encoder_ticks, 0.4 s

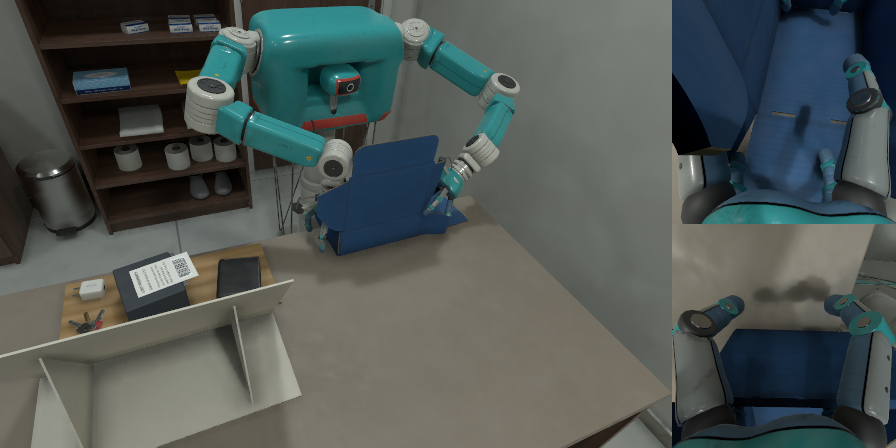R joints 83 44 -86 87 91 -75 -78, 504 -172 849, 0 0 -100, -73 68 0, 97, tips 0 -55 123, 55 0 124, 0 55 123, -54 0 123. L joints 60 48 -65 89 -69 41 -95, 516 77 873, 11 -78 -61, -64 -53 56, 126, tips 0 73 123, 60 0 124, 0 -76 122, -68 0 123. Torso joints 413. Base. Camera 1187 -490 1531, -68 33 -65, 39 92 6
2993,2547,1070,3035,3084,1199,1162,97,0,-55,123,55,0,124,0,55,123,-54,0,123,2735,2595,1306,3063,1266,2513,970,126,0,73,123,60,0,124,0,-76,122,-68,0,123,413,0,0,2048

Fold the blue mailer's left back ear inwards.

2967,2531,1061,3018,3063,1221,1177,96,0,-54,123,55,0,124,0,56,123,-54,0,123,2718,2584,1310,3044,1277,2518,941,126,0,73,123,58,0,124,1,-78,121,-76,1,121,412,0,0,2048
